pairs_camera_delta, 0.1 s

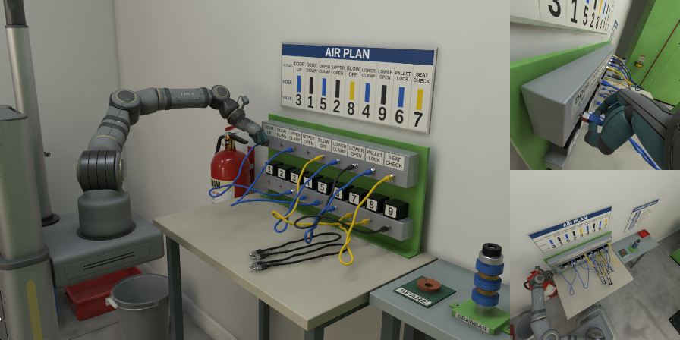R 29 -79 1618, 43 74 51, 55 23 -80, 1, tips 13 30 90, 15 49 92, 5 38 52. Base. Camera 1426, 0 -96 -28

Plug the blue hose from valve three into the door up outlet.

position x=+5 y=-7 z=+5 rotation rx=+3.6 ry=+4.3 rz=-4.7 grip=-1 thumb thumb_x=+6 thumb_y=+23 thumb_z=-16 index index_x=+6 index_y=-24 index_z=-20 middle middle_x=+0 middle_y=+0 middle_z=+0 | base forward=+0 left=+0 turn_left=+0.0
